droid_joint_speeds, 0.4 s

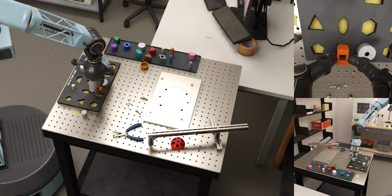R joints 86 48 60 123 -58 45 -45, 484 -320 943, 3 4 -100, 55 84 5, 18, tips 0 -23 176, 30 98 175, 0 19 177, -30 97 176. Torso joints 557. Base. Camera 283 -1594 2383, 20 61 -76, 95 -30 1

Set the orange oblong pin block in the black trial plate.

[-0.01, 0.01, -0.02, 0.00, -0.01, -0.01, 0.01, 0.98, 0.000, 0.000, 0.000, 0.000, 0.000, 0.000, 0.000, 0.000, 0.000, 0.000, 0.000, 0.000, 0.000, 0.000, 0.000, 0.000]
